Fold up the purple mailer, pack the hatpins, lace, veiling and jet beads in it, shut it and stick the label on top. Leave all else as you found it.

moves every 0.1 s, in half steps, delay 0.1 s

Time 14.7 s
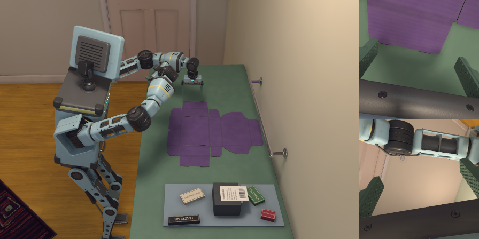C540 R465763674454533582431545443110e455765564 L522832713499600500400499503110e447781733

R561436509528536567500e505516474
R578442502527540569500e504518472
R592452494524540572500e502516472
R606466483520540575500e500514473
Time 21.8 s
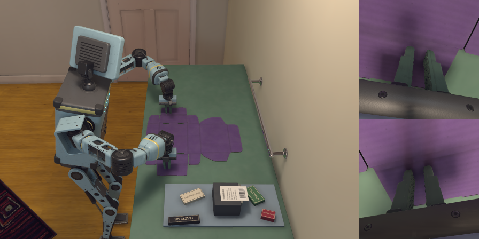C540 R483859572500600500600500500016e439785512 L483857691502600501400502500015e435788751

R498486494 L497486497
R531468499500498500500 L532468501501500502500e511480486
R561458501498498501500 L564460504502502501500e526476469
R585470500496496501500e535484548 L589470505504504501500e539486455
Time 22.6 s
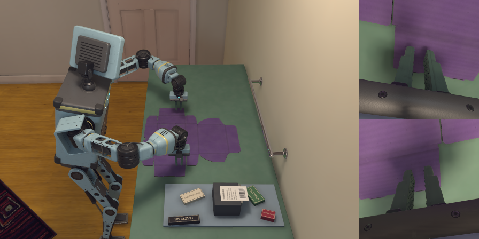C540 R504851570499600497600501504016e447782523 L503848691500600503400500502016e444784739

R556496500 L557496504504502499500
R527500500498498499500 L528500502
hold
L500500500
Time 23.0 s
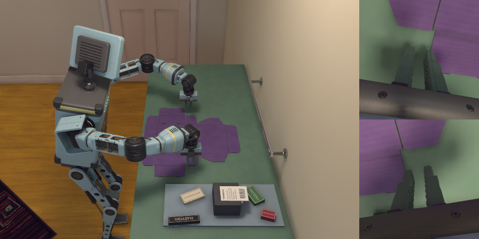C540 R517850570499600495600501506016e452784533 L516847691499600505400499504016e450786729

hold
hold
hold
R502502499 L502502499
L502502499
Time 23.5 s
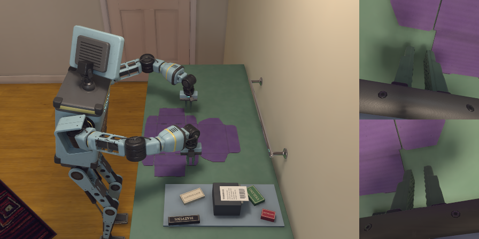C540 R517850570499600495600501506016e452784533 L516847691500600505400500504016e450786729

hold
R500502500 L500502500
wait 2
R503518503 L504518499500502500500
R506534505500502500500 L510534497
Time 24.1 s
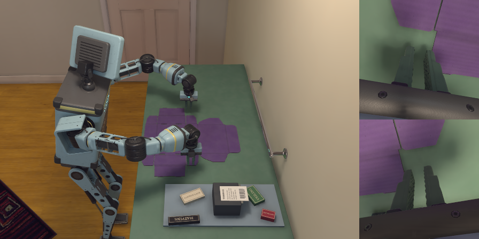C540 R517850570499600495600501506016e452784533 L516847691500600505400500504016e450786729

R506542507 L512544497
R506538507 L512538497
R502530508 L505530496
R500520506 L501520496
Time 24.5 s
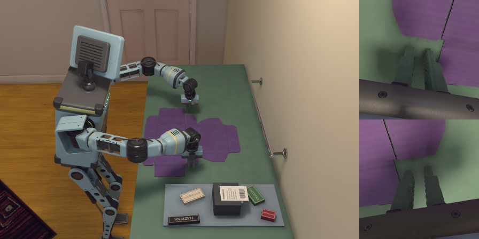C540 R518858571499600495600501505016e454789535 L519855690500600505400499505016e452790727

R500510508 L500510494
R500504513 L501504489
R501504516 L500504485
R501504516 L501504483
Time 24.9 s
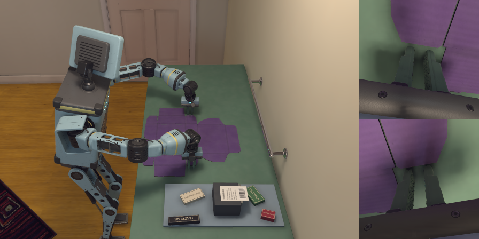C540 R518860573500600495600501505016e454790536 L519857689500600506400500505016e452792725

L500504487
hold
hold
R500498508498498486500e495482485 L499500490504504486500e494484516
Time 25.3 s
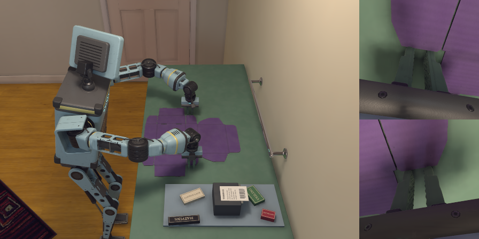C540 R518860574500600494600501505016e455790537 L519857688500600506400500504016e453792725

R500492508492498473500 L500494492509502474500e486474529
R498488509492510473500 L495490491507492475500
R498484509499520482500 L495486491501480483500
R499478511508516491500 L499476488491484492500
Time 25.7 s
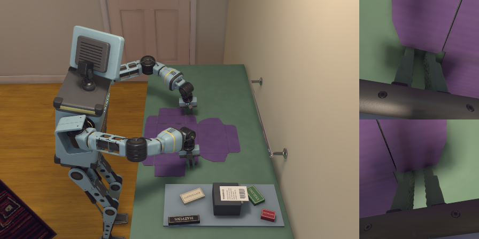C540 R518859574513598488599487502016e453786534 L519856688513598512401513502016e451788729

R498470513516506499500 L500470485485494498500
R497462520516502504500 L500462479484500503500
R499458525512500505500 L500458473487500504500
R500456535509498508500 L502456464492502507500
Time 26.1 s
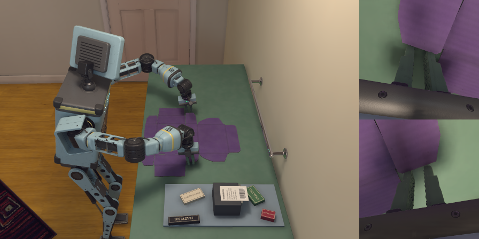C540 R518853575515599493599485494016e451784531 L518850687515599507401516494016e449786731

R500460544507496510500 L503460455492504509500
R501470558506492515500 L503470441493506512500e521486452
R501482566507492517500 L505480434492508517500
R500498571510492514500 L506496427489508514500
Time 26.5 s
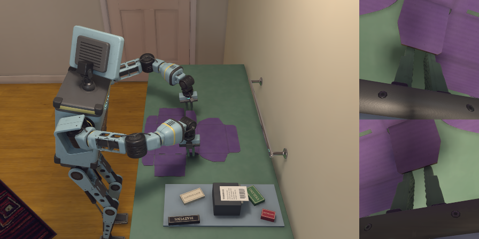C540 R518845583508600498600492496016e454781537 L518842679509600502400509496016e452783725

R500518569514494511500e516516547 L502516429488506510500
R498528563514498506500 L500528435487502506500
R499530554515500502500 L502528445486500502500
R500530550515500500500 L502532449485500498500
